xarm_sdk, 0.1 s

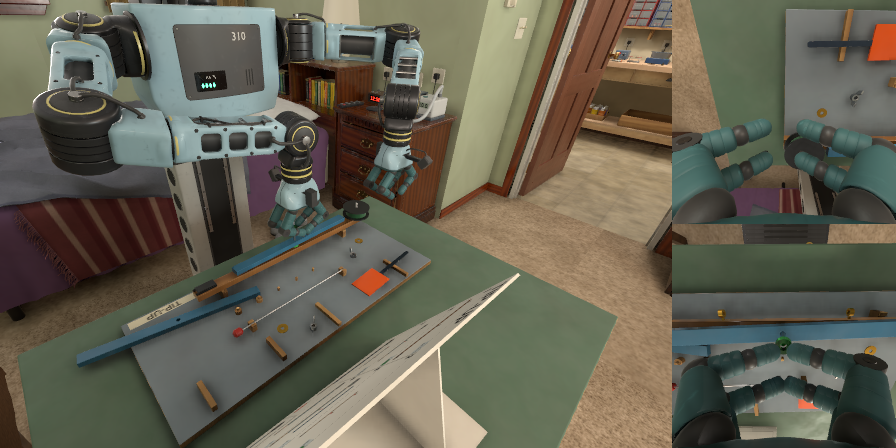R 404 -23 864, 0 2 -100, 0 100 2, 5, tips 19 -11 108, 19 10 109, -19 7 108, -19 -7 108. L 458 207 897, 0 0 -100, 0 -100 0, 21, tips 19 18 109, 19 -18 109, -19 -19 109, -19 18 109. Base. Camera 883 -379 1274, -60 58 -54, 68 73 3
right.set_servo_cartesian([404.4, -22.9, 863.6, 179.1, -0.1, 180.0])
right.set_gripper_position(36)
right.move_thumb(18.6, -10.7, 108.4)
right.move_index(18.6, 10.3, 108.8)
right.move_middle(-18.6, 6.5, 108.0)
right.move_ring(-18.6, -6.6, 107.8)
left.set_servo_cartesian([457.6, 206.8, 897.4, 179.9, 0.0, 0.1])
left.set_gripper_position(158)
left.move_thumb(18.5, 18.4, 108.9)
left.move_index(18.6, -18.5, 109.1)
left.move_middle(-18.6, -18.5, 109.2)
left.move_ring(-18.6, 18.5, 109.2)
base.move(0.0, 0.0, 0.0)

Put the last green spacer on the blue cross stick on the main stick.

right.set_servo_cartesian([404.5, -22.7, 850.9, 179.0, -0.1, 180.1])
right.set_gripper_position(0)
right.move_thumb(18.6, -8.4, 107.1)
right.move_index(18.6, 5.3, 105.8)
right.move_middle(-18.6, 5.2, 106.6)
right.move_ring(-18.6, -5.3, 106.4)
left.move_thumb(18.5, 18.1, 109.5)
left.move_index(18.6, -18.8, 109.3)
left.move_middle(-18.6, -18.1, 109.2)
left.move_ring(-18.6, 18.8, 109.4)
base.move(0.1, 0.0, 0.0)
